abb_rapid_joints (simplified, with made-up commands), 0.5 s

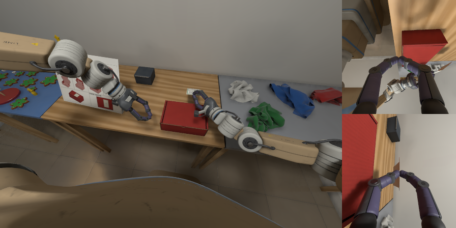R joints 53 31 -95 102 28 -31 63, 517 -34 949, 80 57 -21, 26 0 97, 0, tips 0 -5 145, 0 7 146. L joints 110 49 -122 118 -35 15 -18, 353 158 954, 0 -58 -82, 100 1 0, 0, tips 0 7 145, 0 -7 146. Torso joints 513. Base. Head 10 55. Camera 92 14 1371, 56 10 -82, 17 -99 0
T_ROB_R: MoveAbsJ [52.8,31.1,-94.7,101.8,27.9,-31.2,62.9], v10, fine, tool0;
T_ROB_R: g_MoveTo 0.0;
T_ROB_R: Set_thumb [0.0,-5.0,145.2];
T_ROB_R: Set_index [0.0,6.6,146.1];
T_ROB_L: MoveAbsJ [109.7,48.8,-122.5,118.2,-35.0,15.0,-17.9], v10, fine, tool0;
T_ROB_L: g_MoveTo 0.0;
T_ROB_L: Set_thumb [0.0,7.0,145.4];
T_ROB_L: Set_index [0.0,-6.8,146.2];
Set_torso [512.9];
Set_base [0.0,0.0,0.0];
Set_head [9.9,54.9];

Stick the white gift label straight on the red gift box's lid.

T_ROB_R: MoveAbsJ [47.2,32.7,-97.1,115.7,37.9,-39.8,50.7], v150, fine, tool0;
T_ROB_R: g_MoveTo 0.3;
T_ROB_R: Set_thumb [0.0,5.8,139.6];
T_ROB_R: Set_index [0.0,-10.8,137.2];
T_ROB_L: MoveAbsJ [109.6,48.7,-122.4,118.3,-34.9,14.8,-17.9], v10, fine, tool0;
T_ROB_L: Set_thumb [0.0,4.0,144.4];
T_ROB_L: Set_index [0.0,-3.9,144.6];
Set_base [0.0,0.2,0.0];
